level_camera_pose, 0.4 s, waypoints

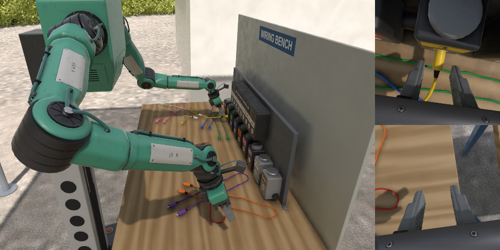R 111 579 610, 42 91 3, 9 -1 -100, 36. L 207 680 1571, 42 91 3, 9 0 -100, 36. Base. Camera 755, -1 44 90, 100 2 0
R528645403542591503509499400036 L552670643542591503509500400036 B500500500

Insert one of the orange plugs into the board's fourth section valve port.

L529657641542591503509500400036
